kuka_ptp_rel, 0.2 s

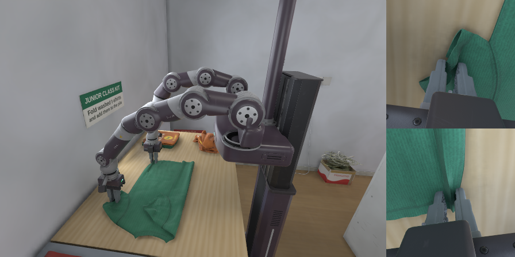R joints -6 74 14 72 0 20 -84, 497 -147 14, -1 0 -100, 100 0 -1, 16. L joints -2 85 14 40 0 40 -88, 574 173 15, 0 0 -100, -100 1 0, 16. Torso joints 843. Base. Camera 159 764 647, 11 -91 -40, -99 -12 2

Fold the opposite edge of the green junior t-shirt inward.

R: PTP_REL {A1 0.03, A2 -0.34, A3 0.31, A4 0.53, A5 -0.06, A6 -0.61, A7 0.04}
R: GRIP(7.7)
L: PTP_REL {A1 0.17, A2 -1.02, A3 0.88, A4 1.07, A5 0.75, A6 -1.13, A7 -0.75}
L: GRIP(7.6)
